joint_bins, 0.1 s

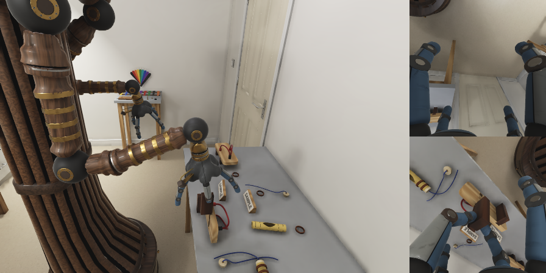R joints -34 -7 38 120 5 -103 -92, 530 -282 186, 21 1 -98, -2 100 0, 15, tips 0 -16 178, 115 0 177, 0 18 179, -115 0 177. L joints -8 -51 21 140 2 -76 -32, 239 424 163, 23 26 -94, -87 48 -8, 195, tips 0 110 179, 110 0 179, 0 -110 179, -110 0 179. Torso joints 578. Base. Camera 401 -904 757, 14 88 -45, 99 -13 6

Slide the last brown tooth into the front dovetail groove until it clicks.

118 127 137 127 129 129 130 0 128 128 128 128 128 128 128 128 128 128 128 128 128 128 128 128 128 128 128 255 128 128 128 128 128 128 128 128 128 128 128 128 128 128 128 128
